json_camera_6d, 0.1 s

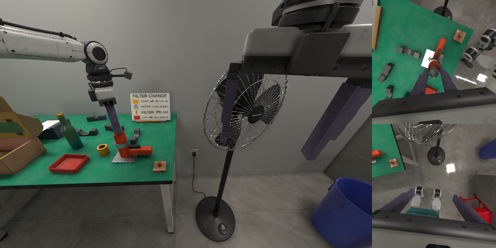R 142 33 226, 0 86 51, 95 16 -27, 128. L -275 16 495, 0 86 51, 52 43 -73, 38. Base. Camera 421, 0 -86 -51
{"right": {"position": [0.142, 0.033, 0.226], "rotation": [0.316, -0.480, 0.818, 0.949, 0.160, -0.273], "gripper": 0.128}, "left": {"position": [-0.275, 0.016, 0.495], "rotation": [0.852, -0.263, 0.452, 0.523, 0.434, -0.734], "gripper": 0.038}, "base": [0.000, 0.000, 0.000]}

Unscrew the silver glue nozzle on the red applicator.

{"right": {"position": [0.142, 0.033, 0.226], "rotation": [0.316, -0.480, 0.818, 0.949, 0.160, -0.273], "gripper": 0.128}, "left": {"position": [-0.275, 0.017, 0.495], "rotation": [0.991, -0.065, 0.114, 0.131, 0.504, -0.854], "gripper": 0.038}, "base": [0.000, 0.000, 0.000]}
